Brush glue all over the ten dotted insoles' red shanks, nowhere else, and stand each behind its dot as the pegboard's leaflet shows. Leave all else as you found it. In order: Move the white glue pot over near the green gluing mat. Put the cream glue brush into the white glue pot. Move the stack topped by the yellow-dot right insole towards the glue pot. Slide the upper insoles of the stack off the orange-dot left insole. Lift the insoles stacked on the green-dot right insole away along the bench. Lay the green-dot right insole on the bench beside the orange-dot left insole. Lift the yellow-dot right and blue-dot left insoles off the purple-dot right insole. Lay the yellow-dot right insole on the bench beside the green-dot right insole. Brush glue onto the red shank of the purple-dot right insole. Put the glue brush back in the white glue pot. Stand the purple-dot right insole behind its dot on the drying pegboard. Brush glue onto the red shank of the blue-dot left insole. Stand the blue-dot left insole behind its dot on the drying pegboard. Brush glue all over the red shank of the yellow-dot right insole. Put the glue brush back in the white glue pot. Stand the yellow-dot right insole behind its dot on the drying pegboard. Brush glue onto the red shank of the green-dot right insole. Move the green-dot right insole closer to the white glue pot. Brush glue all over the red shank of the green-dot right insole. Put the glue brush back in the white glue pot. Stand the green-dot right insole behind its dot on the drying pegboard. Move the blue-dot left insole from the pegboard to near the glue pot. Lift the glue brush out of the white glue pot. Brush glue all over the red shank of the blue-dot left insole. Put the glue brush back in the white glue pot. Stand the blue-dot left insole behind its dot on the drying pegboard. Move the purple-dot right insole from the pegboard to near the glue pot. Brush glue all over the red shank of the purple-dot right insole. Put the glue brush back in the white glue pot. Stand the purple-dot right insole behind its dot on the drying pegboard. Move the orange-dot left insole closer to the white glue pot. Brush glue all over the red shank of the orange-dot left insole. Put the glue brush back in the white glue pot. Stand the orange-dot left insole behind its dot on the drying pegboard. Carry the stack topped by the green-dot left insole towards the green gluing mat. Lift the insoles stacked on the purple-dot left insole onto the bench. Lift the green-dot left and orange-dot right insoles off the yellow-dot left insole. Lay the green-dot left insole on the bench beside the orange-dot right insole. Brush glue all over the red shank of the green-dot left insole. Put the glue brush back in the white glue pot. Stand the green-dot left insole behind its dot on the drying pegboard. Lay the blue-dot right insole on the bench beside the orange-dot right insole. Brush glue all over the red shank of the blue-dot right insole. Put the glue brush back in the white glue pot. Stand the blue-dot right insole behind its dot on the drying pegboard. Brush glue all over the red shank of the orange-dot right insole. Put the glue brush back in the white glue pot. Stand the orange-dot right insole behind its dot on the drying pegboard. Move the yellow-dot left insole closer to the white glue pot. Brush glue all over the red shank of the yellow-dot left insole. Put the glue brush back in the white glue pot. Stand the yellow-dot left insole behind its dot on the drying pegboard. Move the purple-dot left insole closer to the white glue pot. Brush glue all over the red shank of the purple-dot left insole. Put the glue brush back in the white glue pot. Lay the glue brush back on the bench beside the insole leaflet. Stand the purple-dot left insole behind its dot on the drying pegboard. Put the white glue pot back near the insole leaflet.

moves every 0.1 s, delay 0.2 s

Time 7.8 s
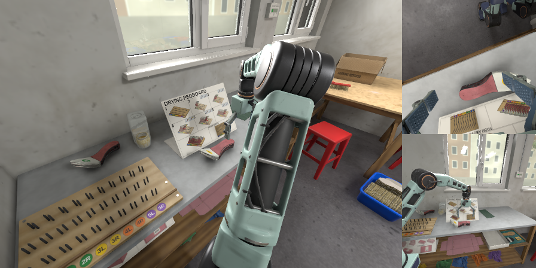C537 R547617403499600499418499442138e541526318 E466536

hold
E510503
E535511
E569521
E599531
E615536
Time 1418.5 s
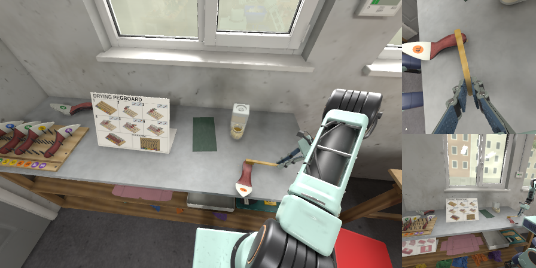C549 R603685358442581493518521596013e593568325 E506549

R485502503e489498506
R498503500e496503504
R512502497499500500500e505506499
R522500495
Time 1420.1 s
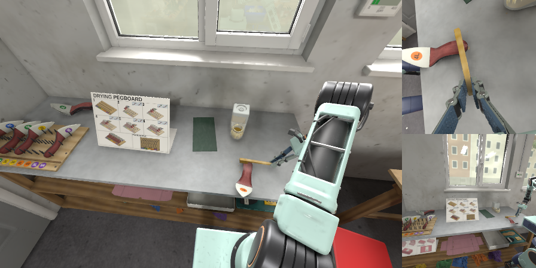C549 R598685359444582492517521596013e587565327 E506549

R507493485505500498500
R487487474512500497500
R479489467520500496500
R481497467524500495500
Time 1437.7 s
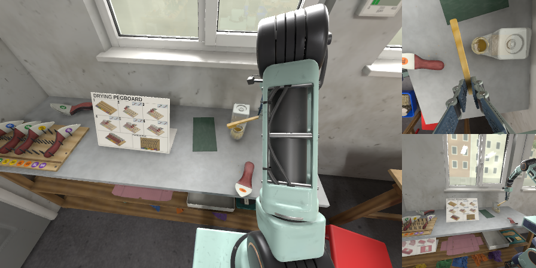C549 R574633396504600501497499600013e540531318 E506549

R497495506
hold
hold
hold
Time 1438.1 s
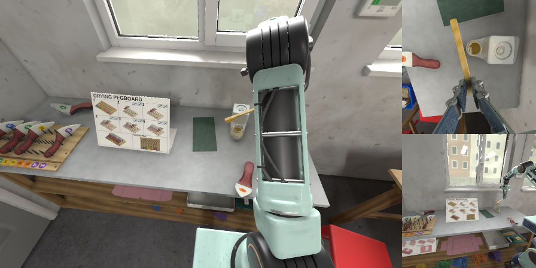C549 R571629402508600500493501600013e537535322 E506549

hold
R500499503500500495500
R500498505500500490500
R498498506500500486500
R498497507501500484500
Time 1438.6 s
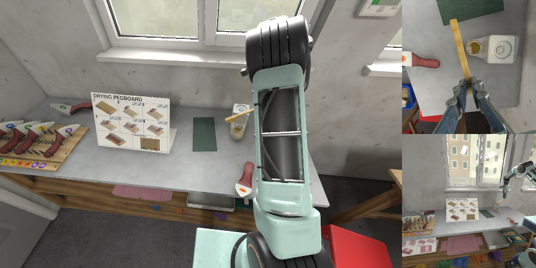C549 R571629402509600500493500600013e536535322 E506549

R498497508501500482500
R498497508501500482500
R497496508501500482500
R498496508501500482500
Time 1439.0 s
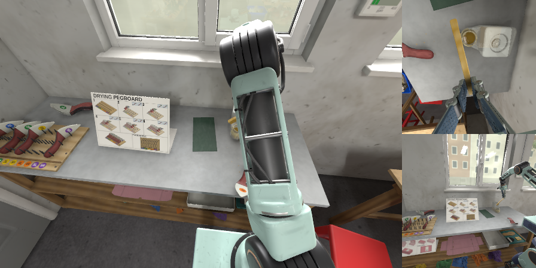C549 R570628406533594501494501600013e525538323 E506549

R498496508501500482500
R498497508501500482500
R498496508501500482500
R497498507500500483500
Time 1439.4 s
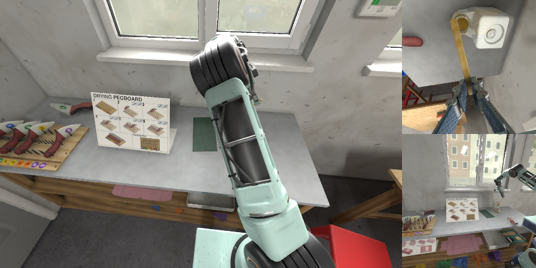C549 R570626409557582503494501600013e513545323 E506549

R496507505500500488500
R497517503501500493500
R498522501500500498500
R498524500500500502500
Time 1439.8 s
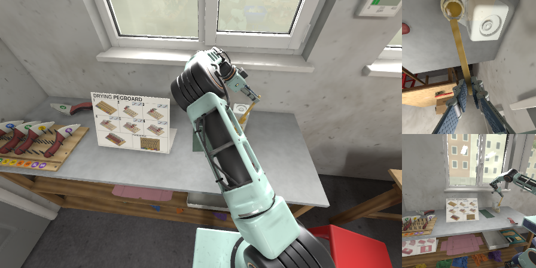C549 R568626412575566504494501600013e504556325 E506549

R500523500500500504500
R503522500500500506500
R505521501500500507500
R505519500500500508500
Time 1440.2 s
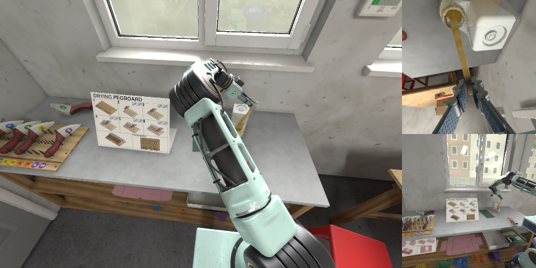C549 R568636412575566504494501600013e502561327 E506549

R506516500500499507500
R507512500500499507500
R508510500499500507500
R509509501499500508500
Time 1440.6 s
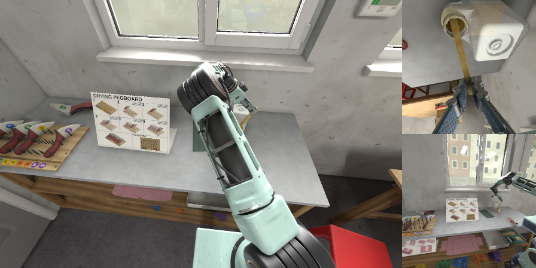C549 R570644412567574504494501600013e507560329 E506549

R509508501500500508500
R509508500500500507500
R508507500500500506500
R507506500500500505500
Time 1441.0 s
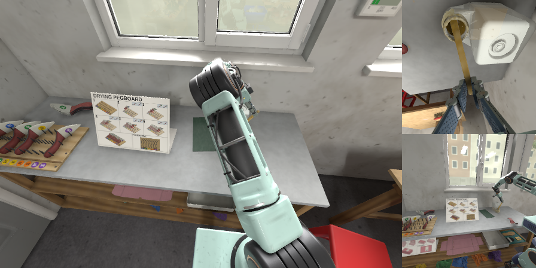C549 R573649413559581503494501600013e514558331 E506549

R504503500
R501501500500500501511
hold
hold
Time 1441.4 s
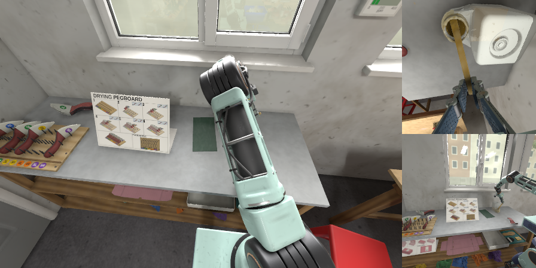C549 R576651413552585503494501600013e519557333 E506549

hold
hold
hold
hold
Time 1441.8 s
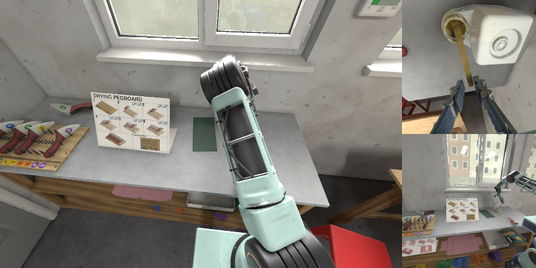C549 R576651413552585503494500600024e519557333 E506549

hold
R500499500
R496493500
R493486498500500500504
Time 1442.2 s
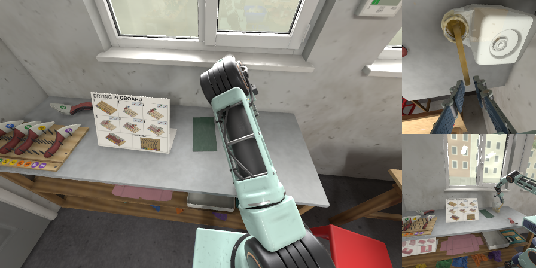C549 R576651413552585503494501600024e519557332 E506549

R497481487503499503500e494473483
R505482473507498507500e499454472
R516488460511497512500e514441463
R523498453513496514500
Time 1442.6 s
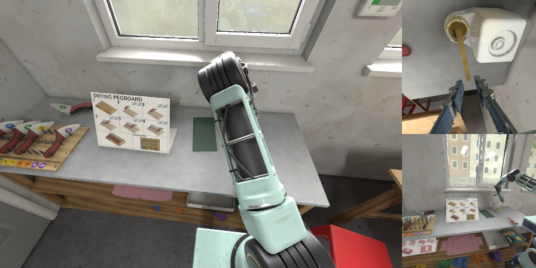C549 R575646410551586505493499600028e518551329 E506549

R527503449513496515500
R527505448513496516500
R522504457511497513500e557468463
R516502469507498509500e542482472
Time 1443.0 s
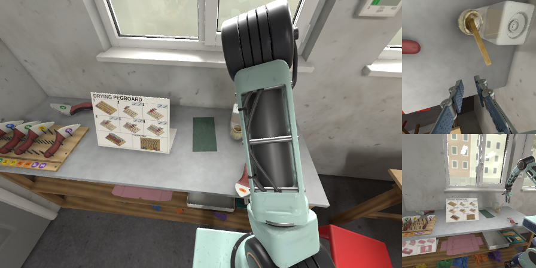C549 R584644391532592524490478597028e530526312 E506549

R512503476505498508500e538489477
R513503477505498508500e540492476
R514503477505498508500e541494475
R513504477505498507500e540497474
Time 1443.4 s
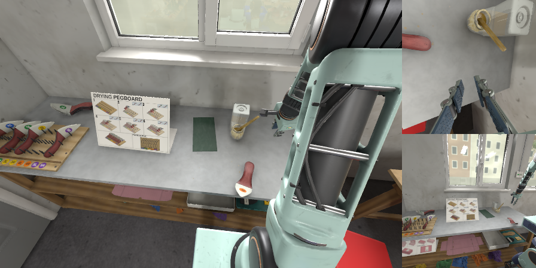C549 R592645376517591537491464593028e551516298 E506549

R512504478506497507500e538499474
R513504477506497507500
R513504477505498507500e531502477
R517507468507497510500e532505477
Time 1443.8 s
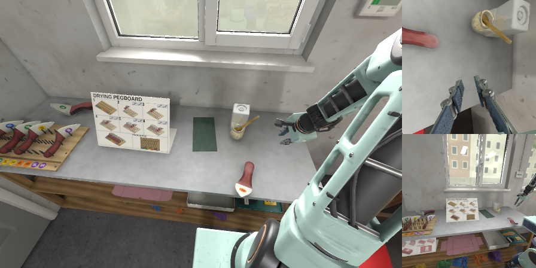C549 R597646366505589545493456589028e568514287 E506549

R523509458510496514500e539511473
R528511450512496516500e546518470
R529513447512495517500e551525469
R527515448511494517500e553532469
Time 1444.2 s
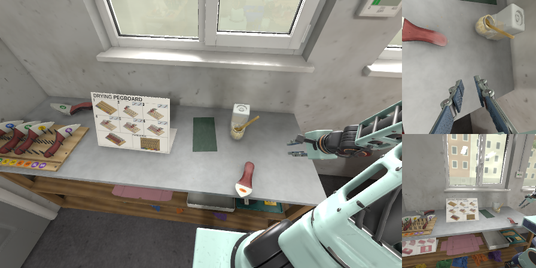C549 R605649353490583554497445584028e584517276 E506549

R528517447511494517500
R527518447510495517500
R527519447510495517500
R526519450509494516500
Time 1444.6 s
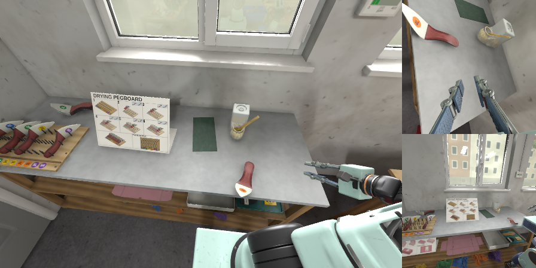C549 R617655331466567566507431572028e606530263 E506549

R524520452509494516500
R518517461507496513500
R512513475504497508500
R506507488501498504500
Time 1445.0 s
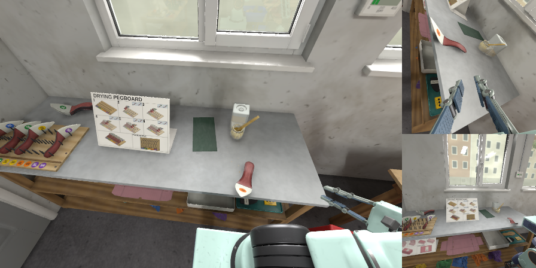C549 R630663309446545571520424562028e624555252 E506549

hold
R500501500500500500500
hold
hold
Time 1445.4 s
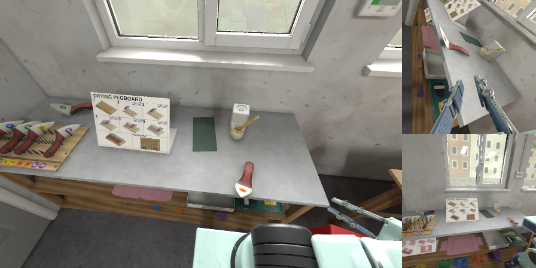C549 R633666301440537571524424560028e628565248 E506549

hold
hold
B500503500
B500507500
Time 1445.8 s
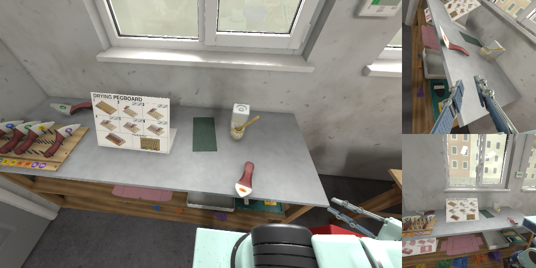C549 R633666302440537571524424560028e629565248 E506549

B500511500
B500515500
B500520500
B500524500
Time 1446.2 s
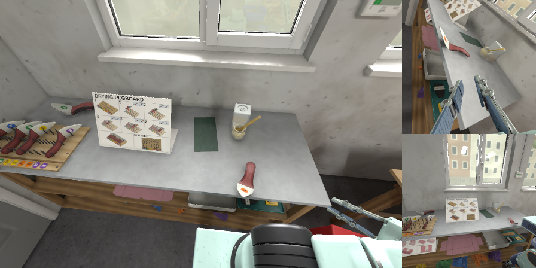C549 R633666302440537571524424560028e629565248 E506549

B500526500
B500529500
R501500500 B500532499
B500534499
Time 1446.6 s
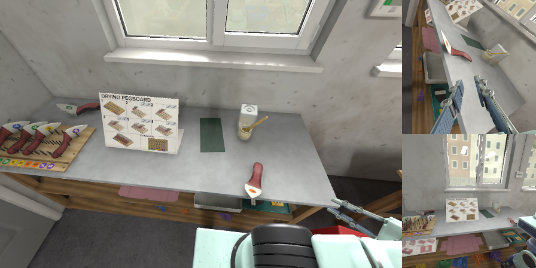C549 R633666302440537571524424560028e629565248 E506549

B500535500
R500500500 B500536500
B500537500
B500537500
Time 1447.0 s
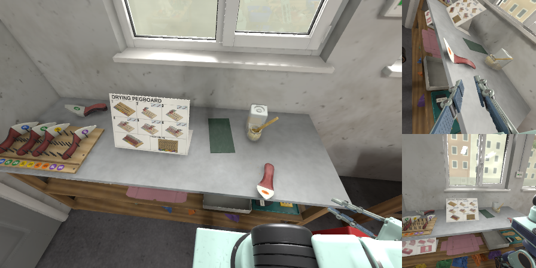C549 R633666302440537571524424560028e629565248 E506549

B500536500
B500535500
B500534500
B500533499
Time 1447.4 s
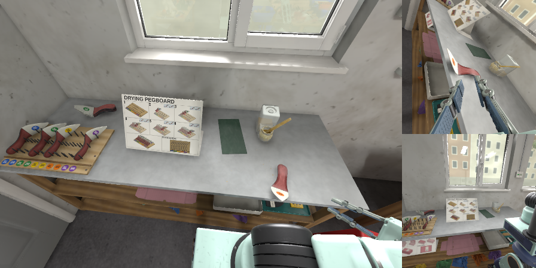C549 R633666302440537571524424560028e627565248 E506549

B500529499
B500526500
B500523500
B500520500
